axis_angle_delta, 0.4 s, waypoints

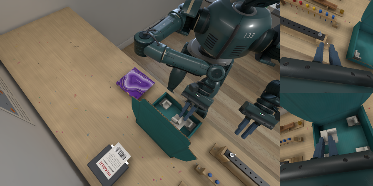R 513 -54 137, 69 -14 -71, -34 -93 -15, 12. L 482 176 139, 70 -12 -70, -16 -99 0, 16. Base. Camera 791 -160 710, -45 -16 -88, -43 90 5

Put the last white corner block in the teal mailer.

right position: 7.3 0.8 -4.6; rotation: -0.37 0.01 0.93 0.7; gripper: 0.9
left position: 0.0 0.0 0.0
base: 0.0 0.1 0.0
